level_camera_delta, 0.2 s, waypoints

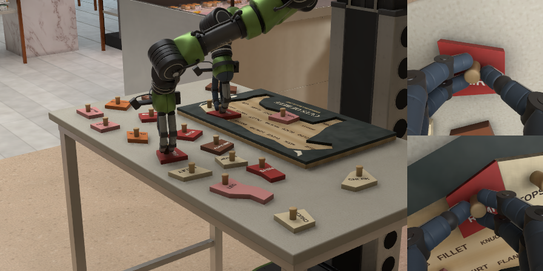R 44 576 1837, -2 100 10, -26 -10 96, 3, tips 0 -12 145, 12 11 147, -12 7 146. L -105 590 1568, 2 100 -8, -26 9 96, 7, tips 0 13 145, 12 -11 147, -12 -12 147. Base. Camera 1475, -1 34 94, 100 2 0

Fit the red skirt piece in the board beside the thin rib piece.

R499501500t500499500i500501500m500501500 L500496500500500500493t500500499i500506500m500501500 B500500500
